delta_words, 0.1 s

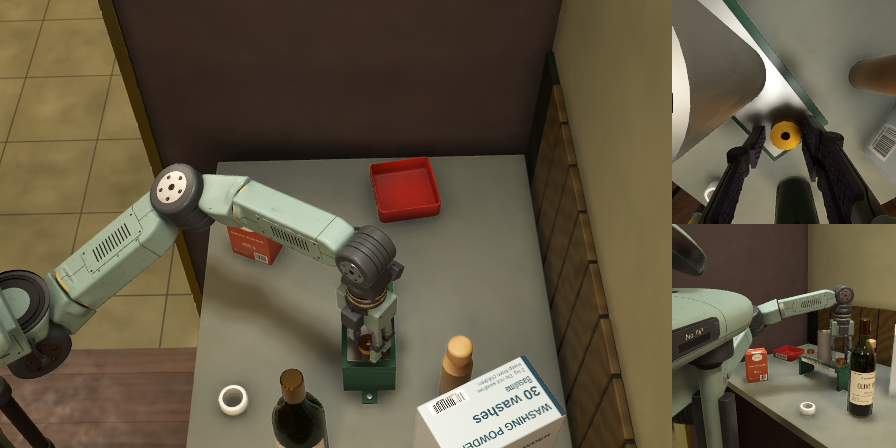R -1 1314 737, 0 100 0, 77 0 -64, 41. Base. Camera 1442, -3 80 60, 100 4 0

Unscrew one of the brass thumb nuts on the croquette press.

R cw 28 B500500500
